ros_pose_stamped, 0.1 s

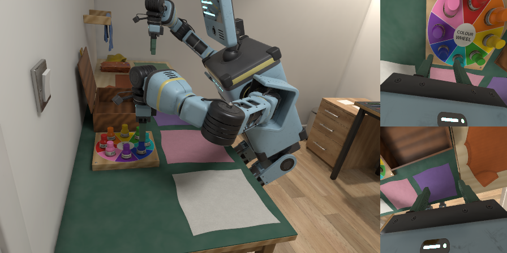R 459 -241 302, 0 0 -100, 0 -100 0, 70. L 518 251 105, 0 0 -100, 0 -100 0, 50. Base. Camera 547 1063 551, -21 -87 -44, -98 19 11
right_pose: {position: {x: 0.4595, y: -0.2408, z: 0.3022}, orientation: {x: 1.000, y: -0.001, z: 0.001, w: 0.001}}
right_gripper: {position: 0.0702}
left_pose: {position: {x: 0.5180, y: 0.2514, z: 0.1054}, orientation: {x: 1.000, y: 0.001, z: 0.002, w: 0.001}}
left_gripper: {position: 0.0499}
base: {forward: 0.0000, left: 0.0000, turn_left: 0.000}

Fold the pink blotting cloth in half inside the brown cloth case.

right_pose: {position: {x: 0.4483, y: -0.2279, z: 0.2796}, orientation: {x: 0.999, y: -0.045, z: 0.001, w: 0.001}}
right_gripper: {position: 0.0504}
left_pose: {position: {x: 0.5084, y: 0.2446, z: 0.1323}, orientation: {x: 0.999, y: 0.043, z: 0.002, w: 0.001}}
base: {forward: -0.0002, left: 0.0000, turn_left: 0.000}
